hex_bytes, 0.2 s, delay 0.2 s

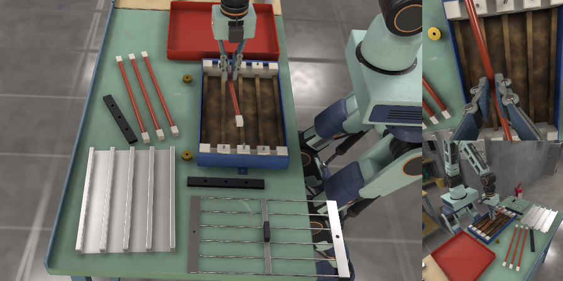R 81 829 963, 1 100 -1, 99 -1 13, 10. Base. Camera 941, 3 75 66, 100 -4 0

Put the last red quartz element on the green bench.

9225FB82A7FA7EF735FFB800800800
